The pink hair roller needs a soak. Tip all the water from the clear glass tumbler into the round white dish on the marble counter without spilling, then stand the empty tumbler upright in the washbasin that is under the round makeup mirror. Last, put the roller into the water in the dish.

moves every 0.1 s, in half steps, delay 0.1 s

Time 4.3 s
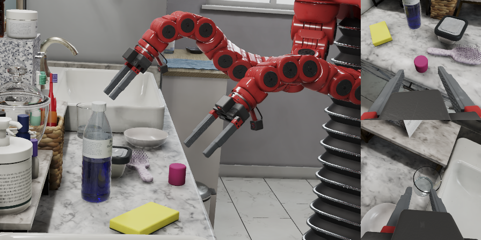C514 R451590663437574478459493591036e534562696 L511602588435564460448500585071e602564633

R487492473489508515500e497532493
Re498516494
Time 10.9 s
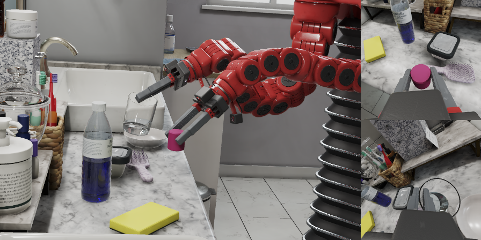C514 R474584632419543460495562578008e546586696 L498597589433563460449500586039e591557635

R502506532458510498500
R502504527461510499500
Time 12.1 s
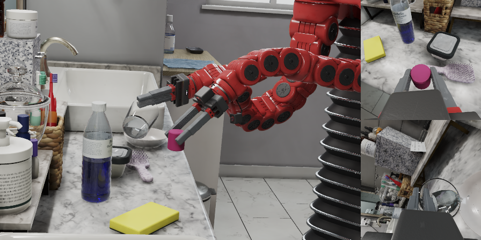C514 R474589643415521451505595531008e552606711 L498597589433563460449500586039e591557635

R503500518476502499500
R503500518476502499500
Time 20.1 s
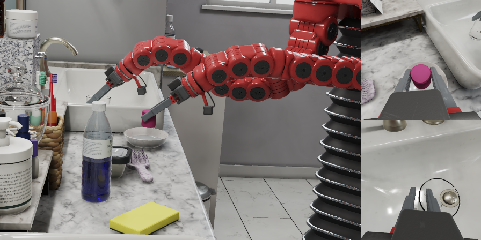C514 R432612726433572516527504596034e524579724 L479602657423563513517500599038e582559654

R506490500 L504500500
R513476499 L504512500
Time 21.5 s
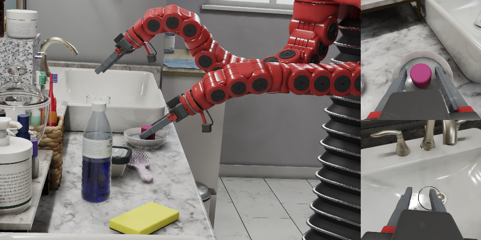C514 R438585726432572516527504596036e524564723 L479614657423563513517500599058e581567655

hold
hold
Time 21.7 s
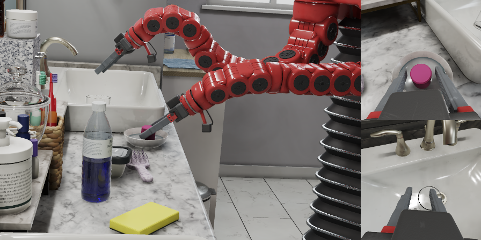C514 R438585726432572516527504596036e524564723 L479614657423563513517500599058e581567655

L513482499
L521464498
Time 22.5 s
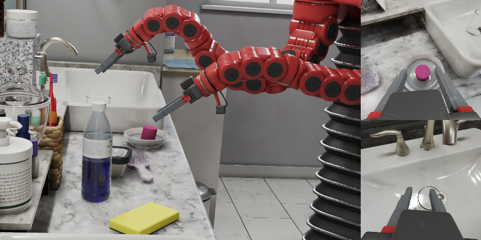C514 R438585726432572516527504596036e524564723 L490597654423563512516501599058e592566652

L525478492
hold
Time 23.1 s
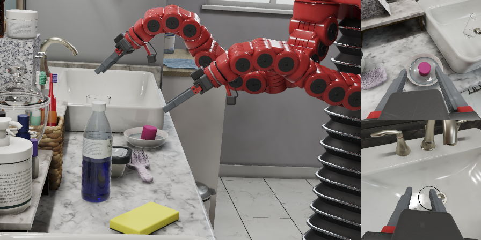C514 R438585726432572516527504596036e524564723 L493593653423563513517500599058e593566652

hold
hold
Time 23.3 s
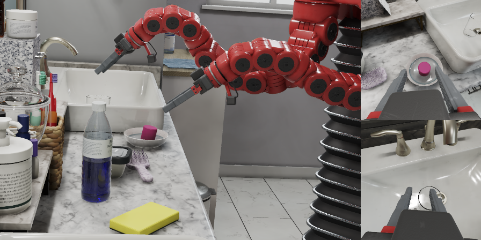C514 R438585726432572516527504596036e524564723 L493593653423563513517500599058e593566652

L502498504
hold
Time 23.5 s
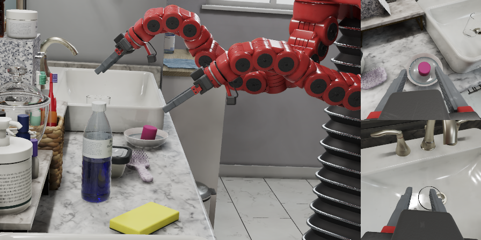C514 R438585726432572516527504596036e524564723 L493593653423563513517500599058e593566652

hold
hold
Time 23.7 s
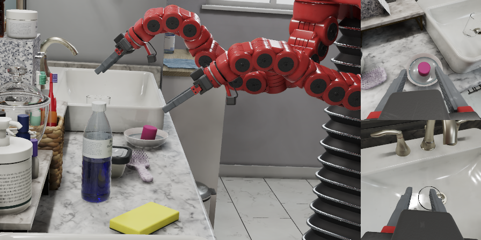C514 R438585726432572516527504596036e524564723 L493593653423563513517500599058e593566652

hold
hold
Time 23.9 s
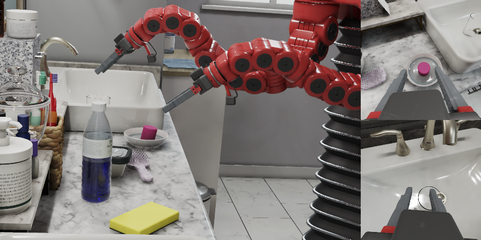C514 R438585726432572516527504596036e524564723 L493593653423563513517500599058e593566652

hold
hold
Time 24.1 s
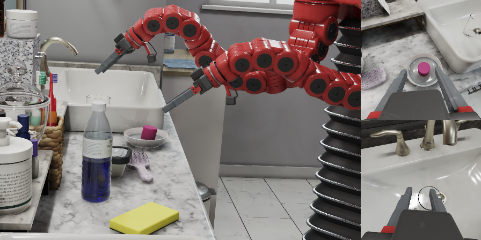C514 R438585726432572516527504596036e524564723 L493593653423563513517500599058e593566652

hold
hold
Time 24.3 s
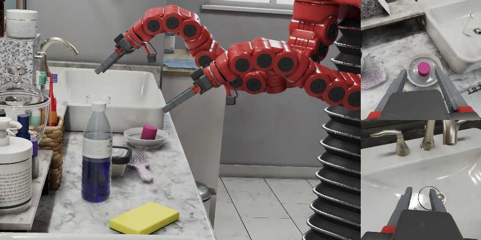C514 R438585726432572516527504596036e524564723 L493593653423563513517500599058e593566652

hold
hold
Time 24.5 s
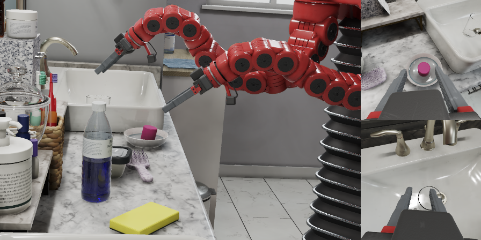C514 R438585726432572516527504596036e524564723 L493593653423563513517500599058e593566652

hold
hold
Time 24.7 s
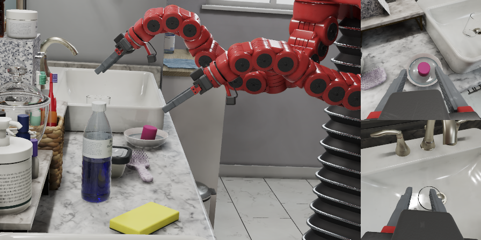C514 R438585726432572516527504596036e524564723 L493593653423563513517500599058e593566652

hold
hold
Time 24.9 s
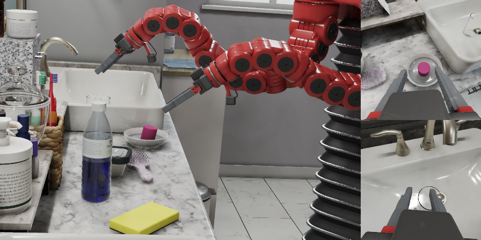C514 R438585726432572516527504596036e524564723 L493593653423563513517500599058e593566652

hold
hold
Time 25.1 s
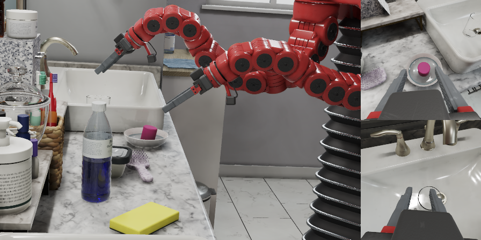C514 R438585726432572516527504596036e524564723 L493593653423563513517500599058e593566652

done
